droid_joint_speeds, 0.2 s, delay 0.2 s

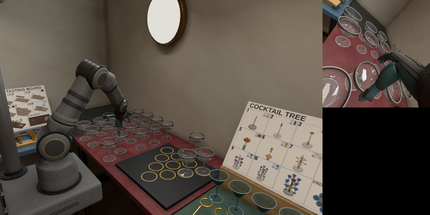R joints 12 29 42 112 9 15 -45, 447 253 947, 0 0 -100, 53 85 0, 81, tips 13 -17 100, 18 95 101, 3 96 102. Torso joints 581. Base. Camera -96 -742 1447, 61 73 -31, 77 -64 2

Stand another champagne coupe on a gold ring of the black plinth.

[-0.02, 0.06, -0.02, 0.00, -0.02, -0.05, -0.01, 0.00, 0.000, 0.000, 0.006, 0.000, -0.020, 0.013, 0.000, -0.028, 0.012, 0.000, 0.000, 0.000, 0.00]
